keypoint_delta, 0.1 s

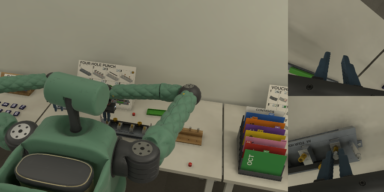R -210 1200 1412, -1 100 0, -98 -1 22, 12. L -498 1124 1412, 1 100 0, -99 1 -13, 26. Base. Camera 1296, 1 59 81, 100 -2 0

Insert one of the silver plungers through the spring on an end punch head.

R500505499487499504511499499 B500500500
